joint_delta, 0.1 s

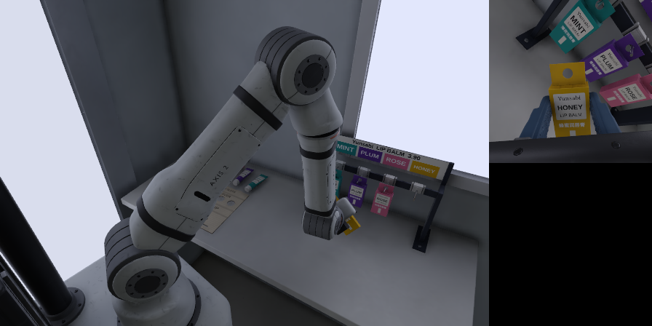R joints 23 40 132 -37 -48 -48, 585 -111 957, 80 15 -57, 57 -49 66, 45. Torso joints 593. Base. Camera -60 -382 1594, 58 58 -57, 69 -72 -4

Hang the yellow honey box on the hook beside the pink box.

R534522484476446581497 B500500500
